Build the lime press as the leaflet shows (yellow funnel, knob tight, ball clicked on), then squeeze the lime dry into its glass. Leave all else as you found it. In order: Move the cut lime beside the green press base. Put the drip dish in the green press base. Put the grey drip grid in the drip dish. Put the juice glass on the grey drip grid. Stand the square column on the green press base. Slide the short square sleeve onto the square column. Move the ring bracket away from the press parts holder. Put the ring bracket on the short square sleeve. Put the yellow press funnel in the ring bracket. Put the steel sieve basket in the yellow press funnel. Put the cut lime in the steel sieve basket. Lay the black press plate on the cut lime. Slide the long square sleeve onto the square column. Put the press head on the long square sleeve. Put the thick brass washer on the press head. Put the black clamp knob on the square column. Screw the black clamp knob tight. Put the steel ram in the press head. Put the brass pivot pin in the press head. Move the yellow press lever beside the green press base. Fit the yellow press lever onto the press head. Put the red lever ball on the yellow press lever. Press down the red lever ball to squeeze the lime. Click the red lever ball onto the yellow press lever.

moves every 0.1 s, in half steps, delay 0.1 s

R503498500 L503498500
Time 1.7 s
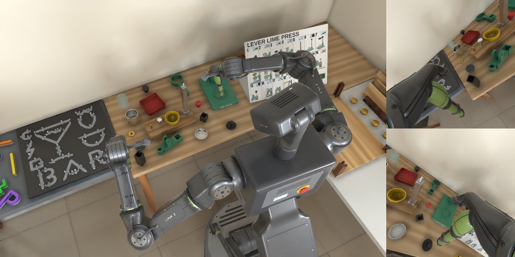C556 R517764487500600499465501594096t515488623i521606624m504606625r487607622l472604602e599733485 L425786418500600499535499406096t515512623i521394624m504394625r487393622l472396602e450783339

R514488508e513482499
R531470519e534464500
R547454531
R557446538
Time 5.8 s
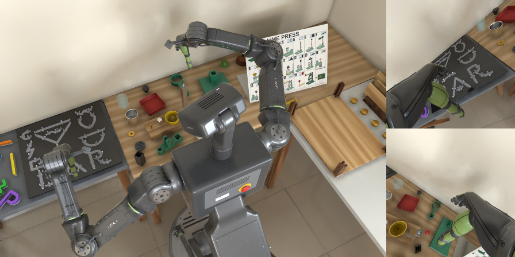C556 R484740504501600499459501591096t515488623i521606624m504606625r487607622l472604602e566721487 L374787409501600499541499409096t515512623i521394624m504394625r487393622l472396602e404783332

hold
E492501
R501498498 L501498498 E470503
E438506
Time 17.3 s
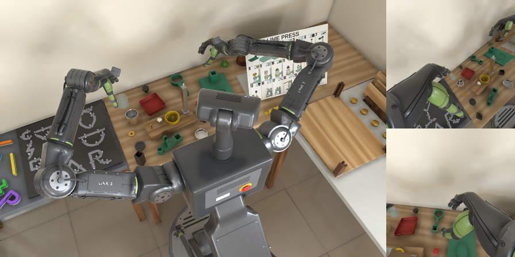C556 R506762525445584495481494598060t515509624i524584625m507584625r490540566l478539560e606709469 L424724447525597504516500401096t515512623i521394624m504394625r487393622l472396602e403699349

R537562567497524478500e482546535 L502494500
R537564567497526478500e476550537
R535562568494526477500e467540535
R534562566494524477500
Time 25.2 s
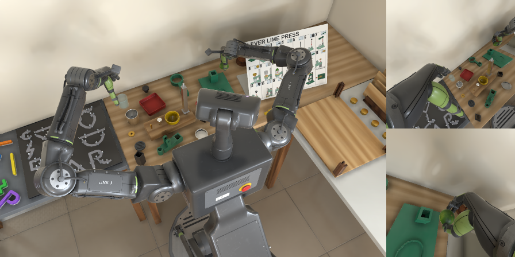C556 R531795546500600500492500600035t515521624i524572626m506571625r490542556l478542551e597728482 L425723448526597504516500401096t515512623i521394624m504394625r487393622l472396602e404698349

R534482416500464500500
R539488413498464500500t503520495i498489497m500492498r499501500
R542494410498464499500
R542504408498464499500
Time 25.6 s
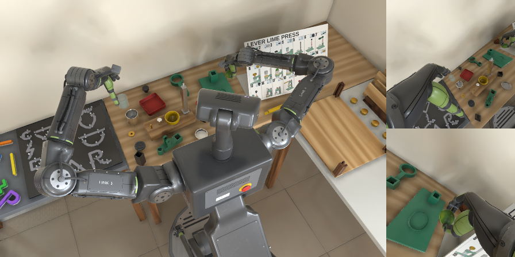C556 R538791527500600501466499594035t515521624i524572626m506571625r490542556l478542551e615730471 L425723448526597504516500401096t515512623i521394624m504394625r487393622l472396602e404698349

R542514408498464500500
R531530413500466500500
R518544420500466498500
R513558431498464499500
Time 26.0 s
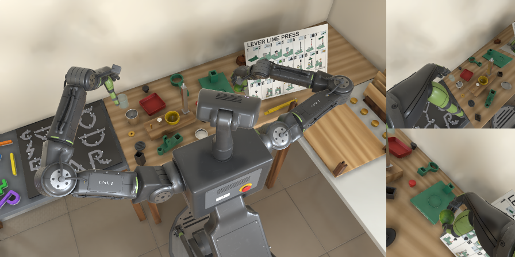C556 R546794508500600501442499582035t516521624i523572625m506571625r489543556l478542551e630741456 L425722447526597504516500401096t515512623i521394624m504394625r487393622l472396602e404698349

R512570446498464499500
R515576459500468500500
R520576471500474500500
R515560484500486500500
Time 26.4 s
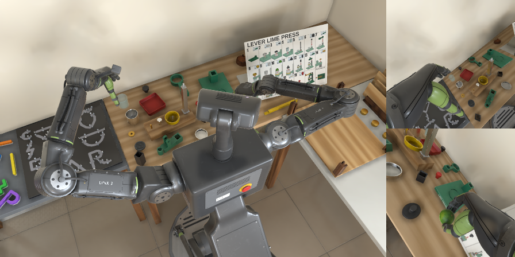C556 R549809495500600500423500563035t516521624i523572625m506571625r489543556l478542551e636748448 L425722447526597504516500401096t515512623i521394624m504394625r487393622l472396602e404698349

R505540495
R500520500
hold
hold
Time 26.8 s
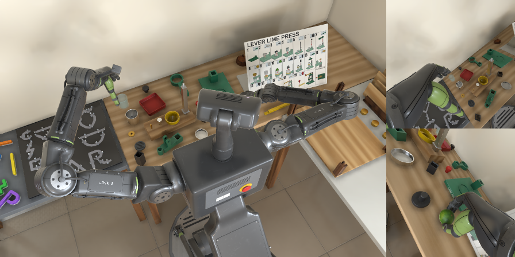C556 R551819493500600500419500558035t516521624i523572625m506571625r489543556l478542551e636748447 L425722447526597504516500401096t515512623i521394624m504394625r487393622l472396602e404698349

hold
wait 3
R496500501
hold
Rt501519495
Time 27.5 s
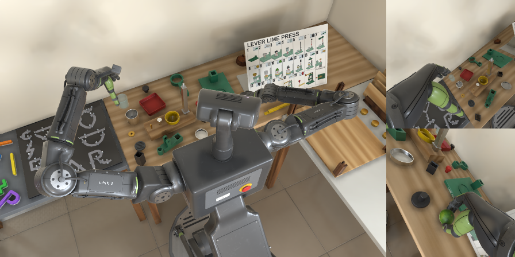C556 R551819493500600500419500559035t516521624i523572625m506571625r489543556l478542551e636748447 L425722447526597504516500401096t515512623i521394624m504394625r487393622l472396602e404698349

R500498500
hold
hold
R500506500
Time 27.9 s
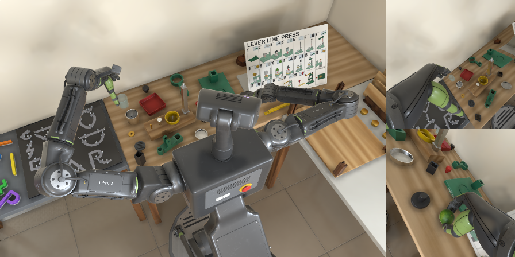C556 R551819493500600500419500559035t515521624i523572625m506571625r489543556l478542551e636748448 L425722447526597504516500401096t515512623i521394624m504394625r487393622l472396602e404698349

R500512500
hold
hold
hold
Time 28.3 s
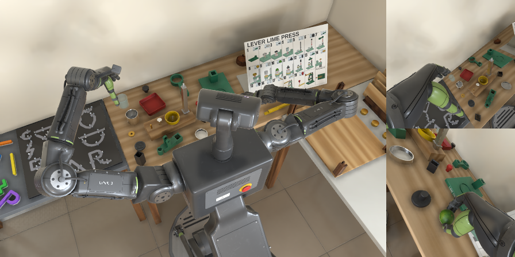C556 R551821493500600500419500559035t515521624i523572625m506571625r489543556l478542551e635748448 L425722447526597504516500401096t515512623i521394624m504394625r487393622l472396602e404698349

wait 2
Rt500510498i500494499m500496499
Rt500501500i500499500m500499500
R500496500t500498500i500502500m500502500
Rt500496500i499504500m500504500
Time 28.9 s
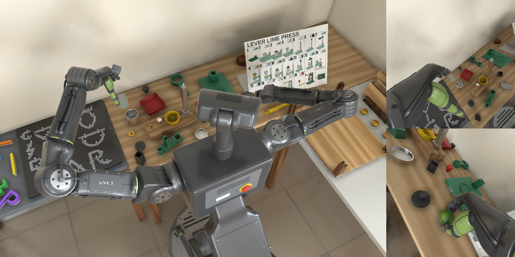C556 R551821493500600500419500559038t515519624i524572626m506571625r489543556l478542551e635748448 L425722447526597504516500401096t515512623i521394624m504394625r487393622l472396602e404698349

Rt500491500i500511500m500512500r500499502l500499501
R500492498t500479500i500521500m500522500r500498504l501498505
R500466498t500480500i500521500m500521500r500499503l500499504
R493440496500496500500r500499506l501498504
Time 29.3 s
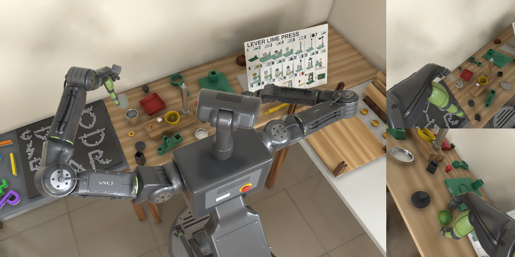C556 R551819493500600500419500559068t515505625i524589626m506588626r490541559l478540553e636748448 L425722447526597504516500401096t515512623i521394624m504394625r487393622l472396602e404698349

R464448478500484500500l501499504
R435468460500474498500r500499505l501499504
R419488451500468498500r500500502
R412498449498464500500r500500502
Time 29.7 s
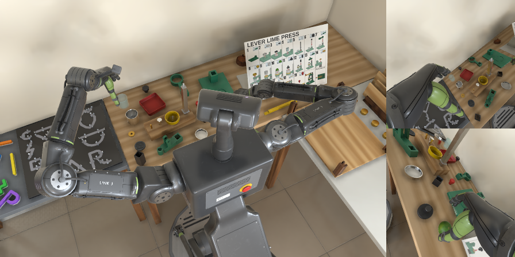C556 R541810487501600500412500547086t515496624i523598626m506597625r490540565l479539558e634746451 L426722447525597504516500401096t515512623i521394624m504394625r487393622l472396602e404698349

R412500449498464500500l500500501
R411500447500464500500
R413500447500464502500
R413498447500464502500
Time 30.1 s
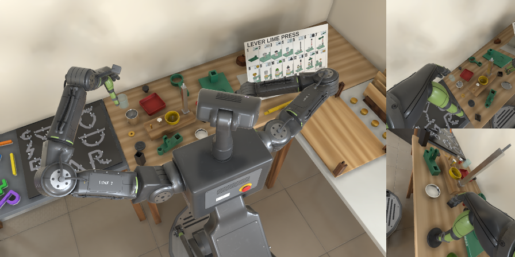C556 R521810476501600500402501520086t515496624i523598626m506597625r490541566l478539559e620741468 L425723448525597504516500401096t515512623i521394624m504394625r487393622l472396602e404698349

R418500449500466500500
R423500454500470500500
R442498464500476502500
R464498478500484502500
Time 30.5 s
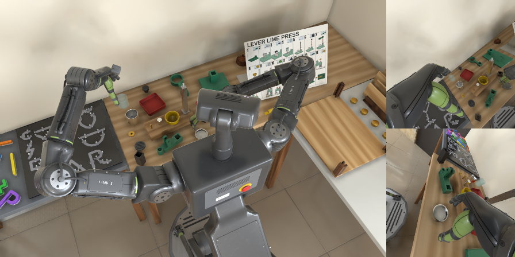C556 R504810465501600500400501496086t515496624i523598626m506597625r490541566l478539560e600738482 L425723448526597504516500401096t515512623i521394624m504394625r487393622l472396602e404698349

R485498487
hold
R502500500
hold
